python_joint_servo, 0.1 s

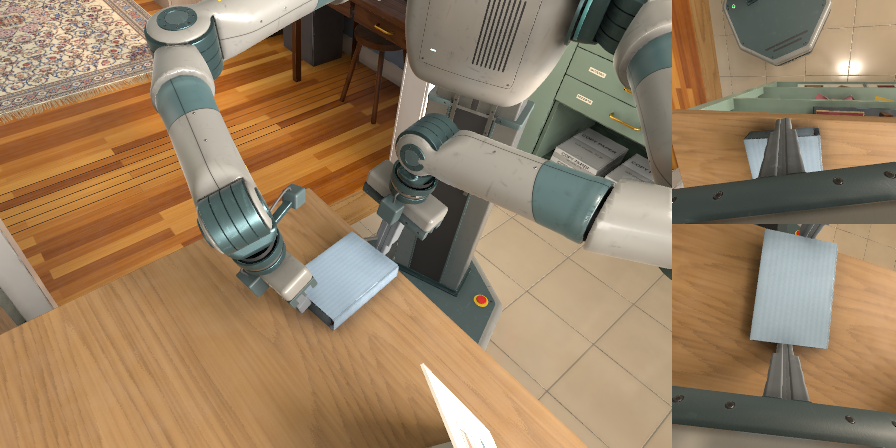R joints 82 18 -93 75 -77 86 -111, 614 -44 27, -31 14 -94, 24 97 6, 0. L joints 82 25 -99 123 -102 74 -93, 436 13 26, -5 -17 -99, 22 96 -17, 0. Torso joints 749. Base. Camera 977 206 669, -61 -33 -72, -52 85 5
right.servo_j([1.424, 0.319, -1.625, 1.308, -1.336, 1.495, -1.943])
right.gripper.move(0.000)
left.servo_j([1.436, 0.434, -1.722, 2.155, -1.775, 1.295, -1.624])
left.gripper.move(0.000)
torso.move(0.749)
base.move(0.000, 0.000, 0.000)

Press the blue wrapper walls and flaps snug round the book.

right.servo_j([1.423, 0.315, -1.624, 1.294, -1.331, 1.500, -1.954])
left.servo_j([1.437, 0.434, -1.721, 2.153, -1.779, 1.295, -1.624])
